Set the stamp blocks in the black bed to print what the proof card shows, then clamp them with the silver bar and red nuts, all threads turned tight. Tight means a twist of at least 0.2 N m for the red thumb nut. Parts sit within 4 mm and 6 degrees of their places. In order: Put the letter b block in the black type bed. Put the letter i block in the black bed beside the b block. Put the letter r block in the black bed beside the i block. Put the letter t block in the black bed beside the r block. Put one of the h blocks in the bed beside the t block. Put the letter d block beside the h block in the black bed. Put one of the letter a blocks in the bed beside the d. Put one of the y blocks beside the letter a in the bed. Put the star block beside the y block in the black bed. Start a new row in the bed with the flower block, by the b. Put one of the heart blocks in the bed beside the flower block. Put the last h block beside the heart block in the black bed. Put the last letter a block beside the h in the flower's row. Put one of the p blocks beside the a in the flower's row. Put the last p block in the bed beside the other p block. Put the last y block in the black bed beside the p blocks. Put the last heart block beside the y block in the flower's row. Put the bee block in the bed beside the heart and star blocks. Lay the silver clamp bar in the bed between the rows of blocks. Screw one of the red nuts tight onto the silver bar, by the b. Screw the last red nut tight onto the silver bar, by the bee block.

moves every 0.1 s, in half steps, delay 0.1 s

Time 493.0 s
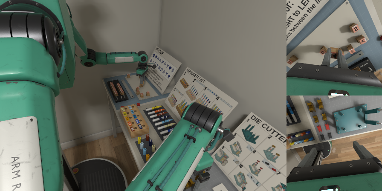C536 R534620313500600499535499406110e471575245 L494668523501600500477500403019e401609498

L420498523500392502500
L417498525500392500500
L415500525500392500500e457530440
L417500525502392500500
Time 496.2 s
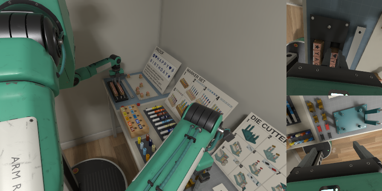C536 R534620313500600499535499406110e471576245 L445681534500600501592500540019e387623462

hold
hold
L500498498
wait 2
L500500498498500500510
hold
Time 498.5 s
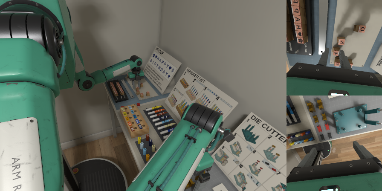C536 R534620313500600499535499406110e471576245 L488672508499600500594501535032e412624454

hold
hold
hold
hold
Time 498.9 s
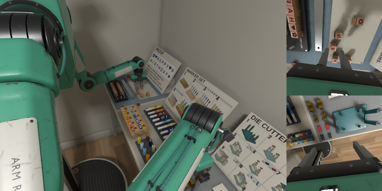C536 R534620313500600499535499406110e471576245 L491673506500600501594500534032e414624453

hold
L496526498
L494552495498502500500
L494542497
L496518502500500500500
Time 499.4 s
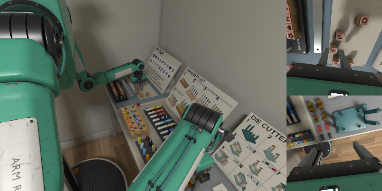C536 R534620313500600499535499406110e471576245 L490679505500600500594500534032e413624452

hold
L498500500500500500468
hold
hold
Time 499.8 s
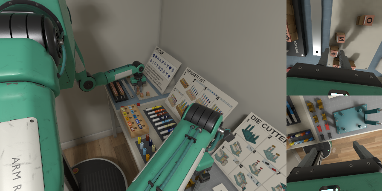C536 R534620313500600499535499406110e471576245 L490681505500600500594500534019e413624452

hold
L498496502
L498482502
L498466500
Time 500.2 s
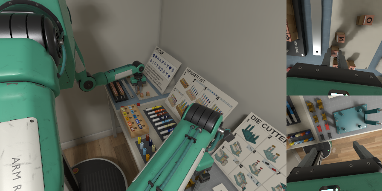C536 R534620313500600499535499406110e471576245 L490679505500600500594500534019e413624452

L498452500
L496450502500502500500
L487466507500516500500
L479486514500536500500
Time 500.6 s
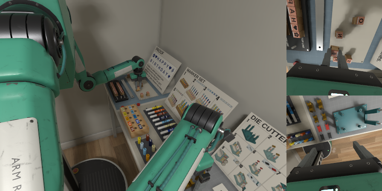C536 R534620313500600499535499406110e471576245 L490671505500600500595500531019e414624452

L461496527500566500500e446498561
L449496536498592500500
L442496541498602500500
L442496541498602500500
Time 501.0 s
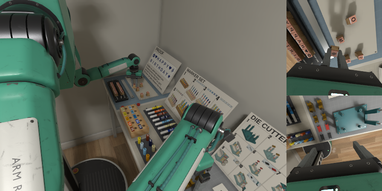C536 R534620313500600499535499406110e471576245 L481669511500600500597500476019e402623464

L442496539500602502500
L442498537500604500500
L442500537498604500500
L442500539498602500500
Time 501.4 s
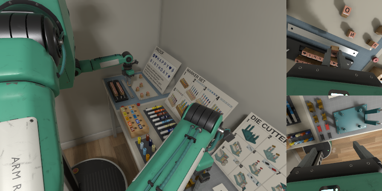C536 R534620313500600499535499406110e471576245 L468669521500600500542500409019e380614487

L442500541498602500500
L444502539498602500500
L444504539500602500500
L442504539500602500500e455434558
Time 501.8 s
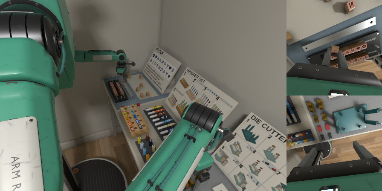C536 R534620313500600499535499406110e471576245 L457669529500600500475500403019e370603500

L442504539498604500500e459432553
L445504535498598500500e465434549
L457502528500574500500
L472502518500550500500
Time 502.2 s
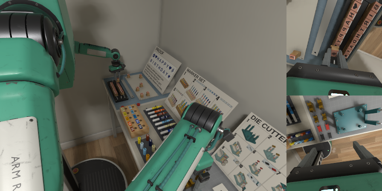C536 R534620313500600499535499406110e471576245 L445670538500600500416500446019e361588512

L487500509500524500500
hold
hold
L498498498500500500500
hold
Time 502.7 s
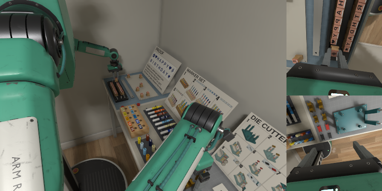C536 R534620313500600499535499406110e471576245 L443670540500600500408500460019e359583516

L500500500
L504504504
L504514504500500498500
L502528500
L500532498
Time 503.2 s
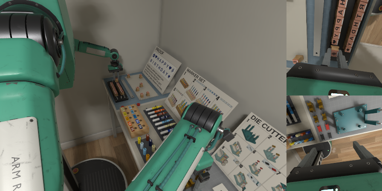C536 R534620313500600499535499406110e471576245 L444672541500600500408500460019e360585515

L498522500
L498510500
hold
hold
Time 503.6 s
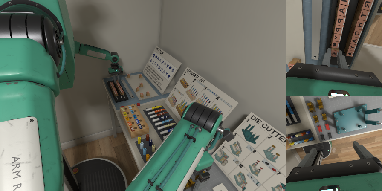C536 R534620313500600499535499406110e471576245 L444677540500600500408500460019e361587514

hold
L500498500
hold
L500504500
L498508500
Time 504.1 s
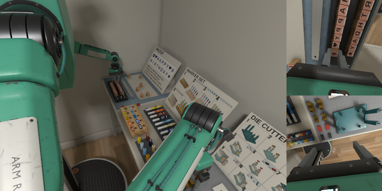C536 R534620313500600499535499406110e471576245 L444677541500600500408500460019e362587514

L498510500
L498508500
L498504500
L500500500
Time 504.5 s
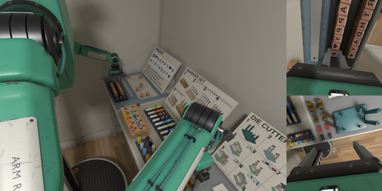C536 R534620313500600499535499406110e471576245 L444680541500600500408500460019e362589513

hold
hold
L500498500500500500510
hold
hold
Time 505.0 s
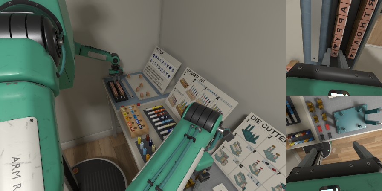C536 R534620313500600499535499406110e471576245 L444680541500600500408500460029e363589513

hold
L498484498
L496456498
L505450492500500500508
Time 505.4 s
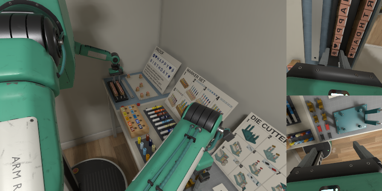C536 R534620313500600499535499406110e471576245 L444677541500600500408500460029e362588513

L516470477
L538486455
L561488429e536540481
L574488414e548550474
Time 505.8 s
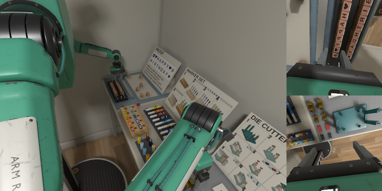C536 R534620313500600499535499406110e471576245 L451671533500600500408500460037e363587515

L576494410e557552471
L576500412
L576506412
L565508423
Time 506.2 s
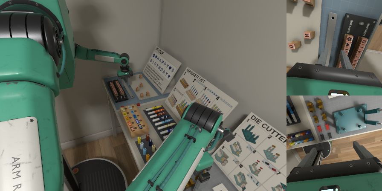C536 R534620313500600499535499406110e471576245 L470671511500600500408500460037e378601507

L545508446
L525504470
hold
L500500500
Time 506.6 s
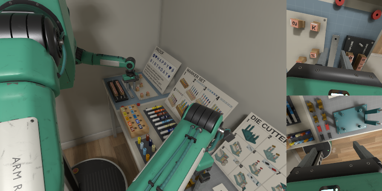C536 R534620313500600499535499406110e471576245 L477672503500600500408500460037e385605503

hold
hold
L496524500
L496548498
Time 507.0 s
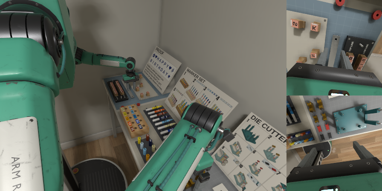C536 R534620313500600499535499406110e471576245 L477675504500600500408500460037e385605502

L496552496
L498544500500500498500
L500532502
L498518500
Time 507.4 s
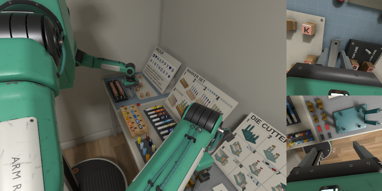C536 R534620313500600499535499406110e471576245 L477685503500600500408500460037e386607500

L498508500
hold
hold
L498502500500500500463
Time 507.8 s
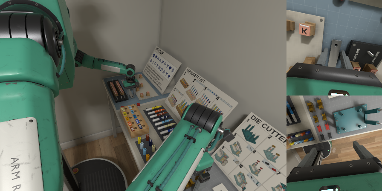C536 R534620313500600499535499406110e471576245 L477686503500600500408500460037e387608499

hold
hold
hold
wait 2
L496490500
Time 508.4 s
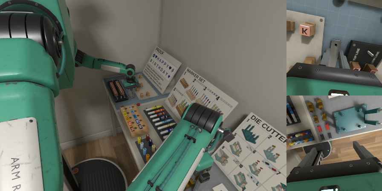C536 R534620313500600499535499406110e471576245 L477686503500600500408500460025e387608499

L496478500e496500500
L498464502502500500500
L498454500504500502500
L498456502504500502500
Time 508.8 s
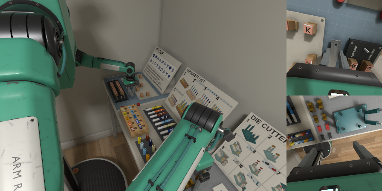C536 R534620313500600499535499406110e471576245 L477679503500600501408500460025e385607501

L492464499504500502500
L459472484506500503500
L425482467
L407494460504500502500
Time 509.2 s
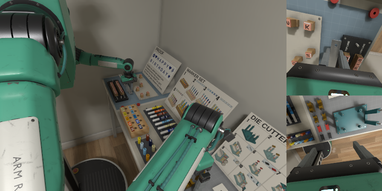C536 R534620313500600499535499406110e471576245 L469673500499600504408500460025e377604502

L413500462506500503500e432486492
L448502477
hold
hold
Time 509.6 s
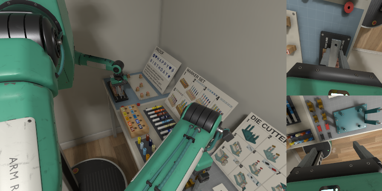C536 R533620313500600499535499406110e471576245 L457673494498600506408501460025e367601502

hold
L498504502
L498508502
L498510502
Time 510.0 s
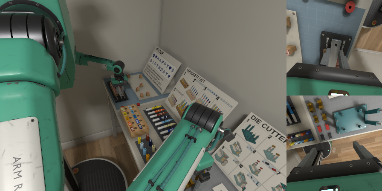C536 R534620313500600499535499406110e471576245 L457674495498600506408500460025e368601501

L500510502
L500510500
L500506500
L498506500502500500500
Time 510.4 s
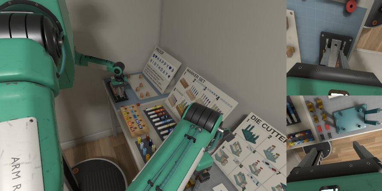C536 R534620313500600499535499406110e471576245 L458676495497600506408500460025e368602501

hold
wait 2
L498504502
L498504504
hold
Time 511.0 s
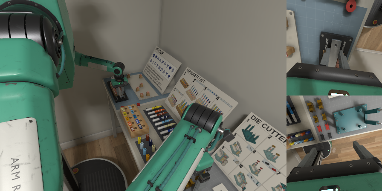C536 R534620313500600499535499406110e471576245 L457676495497600507408500460025e368602501

hold
L498506504
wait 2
L500504500
L500504496
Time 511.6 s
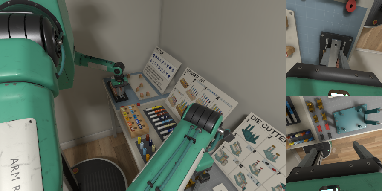C536 R534620313500600499535499406110e471576245 L457676495497600507408500460025e368602501

hold
hold
L500504500
hold
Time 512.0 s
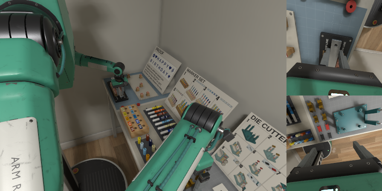C536 R534620313500600499535499406110e471576245 L458677495497600507408500460025e368602501

hold
L498502500
L496502502
hold
L496504502
hold
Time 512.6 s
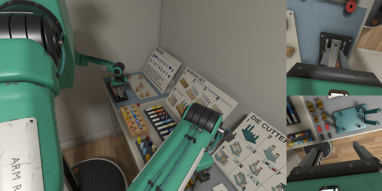C536 R534620313500600499534499406110e471576245 L457677495497600507408500460025e368602501

L496502500
hold
hold
L496506500
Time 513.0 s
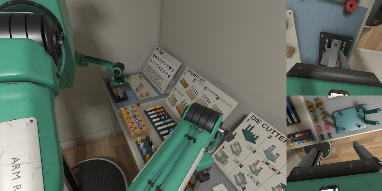C536 R534620313500600499535499406110e471576245 L457677495497600508408500460025e368602501

L496512500
L496516500
L496514500496500500500
L498510500496500498500
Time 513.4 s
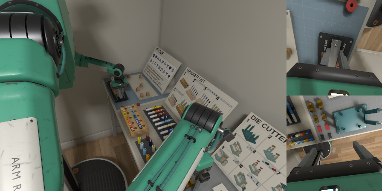C536 R534620313500600499535499406110e471576245 L457680495498600505408500460025e368603500

L498506500496500498500
L498504500496500498500
L498502500496500498500
L498502500496500500500
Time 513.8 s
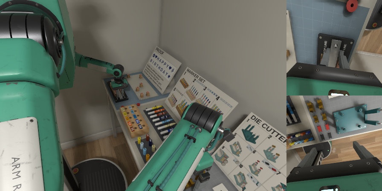C536 R534620313500600499535499406110e471576245 L457682494500600502408501460025e367603500

hold
L498500500500500500500
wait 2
L498500500498500500510
L498500500498500500509
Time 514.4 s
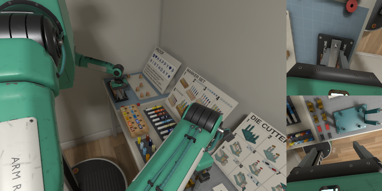C536 R534620313500600499535499406110e471576245 L457682494500600501408500460025e367602500

hold
hold
L498482502
L498448502
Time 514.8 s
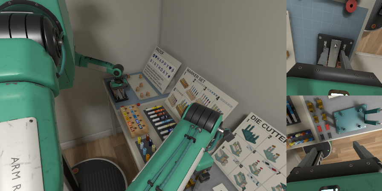C536 R534620313500600499535499406110e471576245 L457682494500600500408500460034e367602500

L498442498500492500500
L499470490500478500500e495508486
L504490482500452500500e498530458
L506492472500426500500e502546434
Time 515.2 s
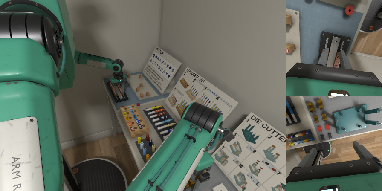C536 R534620313500600499535499406110e471576245 L457673494500600500412500453034e365601501

L509492469500410500500
L509494467500404500500
L509494467502404500500
L509494469502404502500
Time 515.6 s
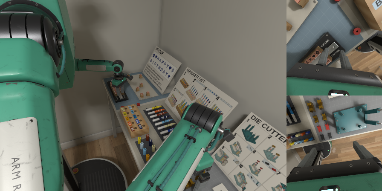C536 R534620313500600499535499406110e471576245 L459671487501600499458500409034e365611484

L509496469500404500500e524542390
L511498467500404500500
L509500467500404500500
L509500469502404500500
